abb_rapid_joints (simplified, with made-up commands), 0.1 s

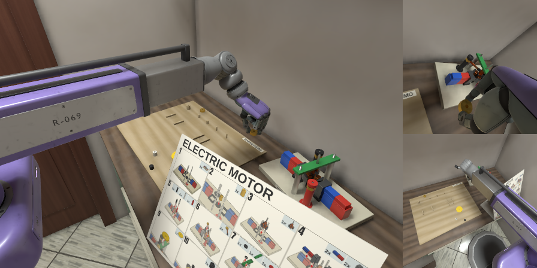R joints -11 87 145 -34 -73 71, 739 37 160, -1 0 -100, 58 -81 -1, 4, tips 15 29 122, 16 62 122, 7 32 70, -8 29 64, -17 31 57. Torso joints 696. Base. Camera 282 -422 584, 41 72 -57, 86 -51 -3
MoveAbsJ [-10.8,87.0,145.0,-34.4,-73.3,71.1], v10, fine, tool0;
g_MoveTo 3.7;
Set_thumb [14.7,28.6,122.2];
Set_index [15.7,62.2,122.2];
Set_middle [6.8,32.5,70.2];
Set_ring [-7.8,28.8,64.4];
Set_little [-17.2,31.1,56.7];
Set_torso [695.8];
Set_base [0.0,0.0,0.0];

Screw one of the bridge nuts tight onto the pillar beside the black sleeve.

MoveAbsJ [-5.1,87.0,180.2,-33.6,-69.8,66.5], v1500, fine, tool0;
g_MoveTo 0.0;
Set_thumb [17.7,44.6,117.2];
Set_index [18.1,50.3,119.3];
Set_middle [6.8,32.0,70.8];
Set_ring [-7.9,29.0,63.0];
Set_little [-16.8,31.2,57.3];
Set_base [-0.1,0.1,0.0];
